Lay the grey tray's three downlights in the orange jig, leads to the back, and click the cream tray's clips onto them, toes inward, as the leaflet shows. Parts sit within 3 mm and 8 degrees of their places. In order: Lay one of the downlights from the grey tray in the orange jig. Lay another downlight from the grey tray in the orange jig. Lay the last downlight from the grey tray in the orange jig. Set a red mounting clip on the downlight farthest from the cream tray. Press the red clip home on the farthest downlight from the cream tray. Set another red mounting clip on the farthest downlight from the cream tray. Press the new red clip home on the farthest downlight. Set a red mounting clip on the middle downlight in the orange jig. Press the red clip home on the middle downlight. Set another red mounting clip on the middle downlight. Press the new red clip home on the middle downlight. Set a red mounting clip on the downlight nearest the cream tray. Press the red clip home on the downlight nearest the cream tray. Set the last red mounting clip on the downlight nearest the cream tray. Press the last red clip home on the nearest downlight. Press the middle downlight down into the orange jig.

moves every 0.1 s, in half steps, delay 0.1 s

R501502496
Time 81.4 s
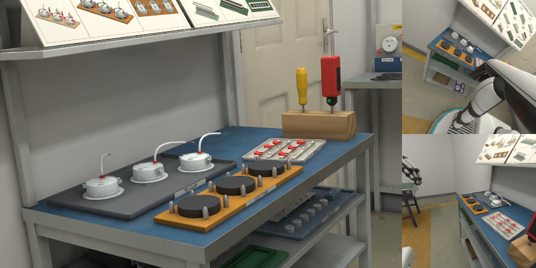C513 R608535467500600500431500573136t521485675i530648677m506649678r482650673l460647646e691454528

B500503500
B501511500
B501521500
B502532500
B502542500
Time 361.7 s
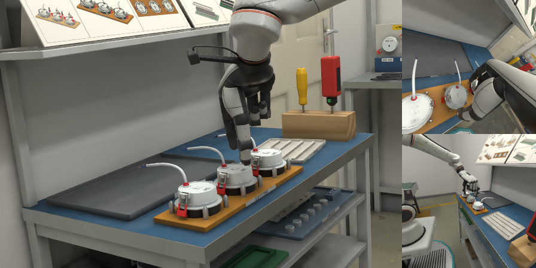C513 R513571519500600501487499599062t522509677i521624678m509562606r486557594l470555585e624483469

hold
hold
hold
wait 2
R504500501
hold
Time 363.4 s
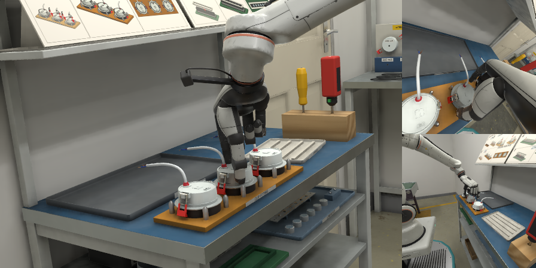C513 R510581519500600500488500599062t522509677i521624678m509562606r486557594l470555585e619483470

hold
Rt500503500i500497500
Rt500509500i500491500
Rt500511498i500488495
Rt500511494i500488490
Rt500510488i500493491
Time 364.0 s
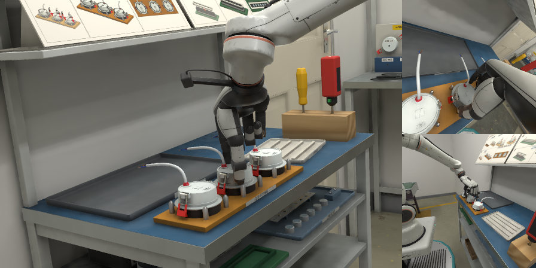C513 R510581519500600500488500599046t522519675i522611675m509562606r486557594l470555585e618483470

Rt501504496i500499500
Rt500503506i501493504m500500498r500500498l500500498
Rt500506508i502486502m500499495r500500496l501500496
Rt500514503i502483498r500500496
Rt500518499m500500495r500500496l501501496
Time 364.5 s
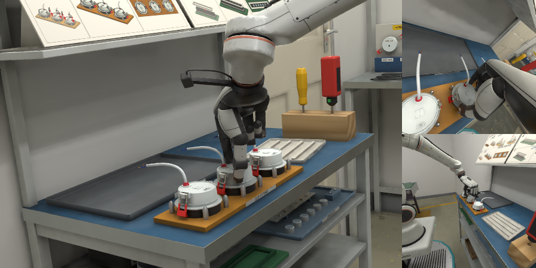C513 R510581519500600500488500599043t522520676i522608673m509562603r486557592l470555583e618483470

Rt501520497i501485494m500500495r499500496l501501496
Rm500500496r499500496
Rm500500496r500501496l500501497
Rt502518498m500500496r500501496l500501497
Rm500500496r500501496l500501497
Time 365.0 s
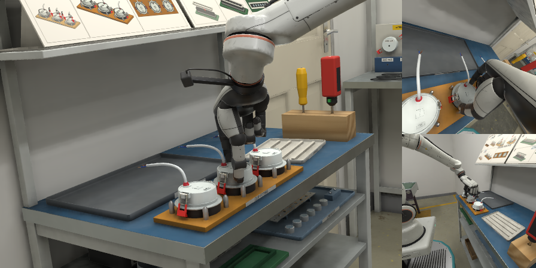C513 R510581519500600500488500599041t521522676i521607671m509561596r486557585l470557577e618483470

R502496499500498500500i502486497m500501496r500501497l500501497
R502488499500496500500
R501486502502494499500m500502498r499502498l500501499
R500490500503492501500
R502496499501494502500
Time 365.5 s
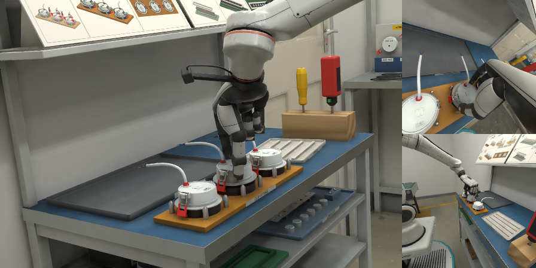C513 R510579519501600500486500599042t522522676i521607670m509563590r486559581l469558573e619483470

R504498499r500502499l500501499
hold
hold
R502502499497502499500
R503502501493504498500
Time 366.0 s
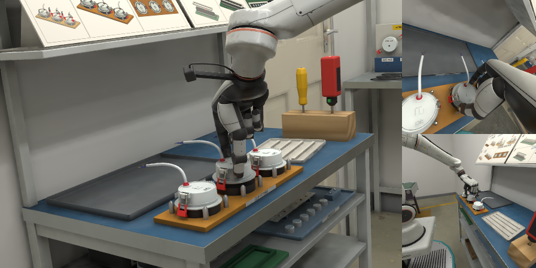C513 R510578519500600500483500599042t522522676i521608670m509564589r486561579l469560572e620483470

R503506501492504496500
R503510501495504497500
R503514501
R504512501
R504508499
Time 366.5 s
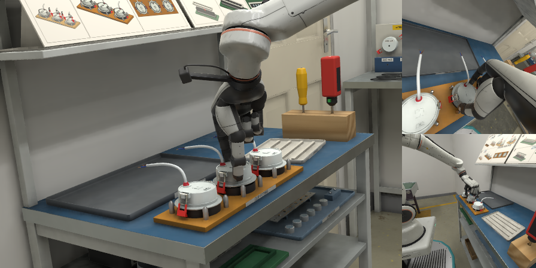C513 R510581520502600496486505599043t522521676i521607670m509564589r486561579l469560572e618483471

hold
hold
R503502497500498500500
Rt503514499i501490499
R503500497t500505500i500496500
